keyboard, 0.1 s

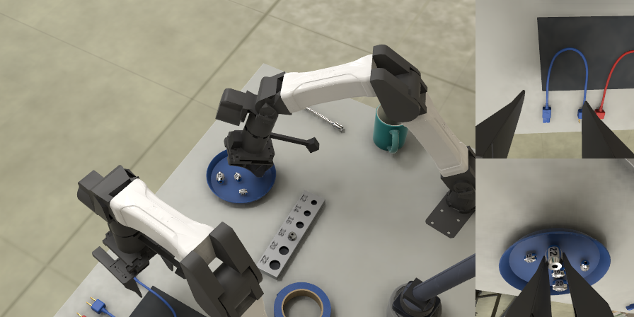R -19 1252 919, -30 95 -5, 16 0 -99, 21. L -222 1163 604, 0 100 -3, -71 -3 -71, 75. Camera 1282, -4 80 60, 100 6 0

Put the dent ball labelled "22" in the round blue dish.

R> f1 z15
